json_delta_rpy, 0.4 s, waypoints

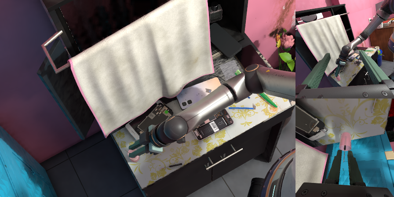R 583 -81 67, 63 20 -75, -31 95 0, 16. L 403 156 350, 5 -100 -7, -97 -3 -24, 80. Camera 221 357 1518, 23 -39 -89, -95 -29 -12

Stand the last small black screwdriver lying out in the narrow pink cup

{"right": {"position": {"x": -17.5, "y": -5.3, "z": 36.7}}}
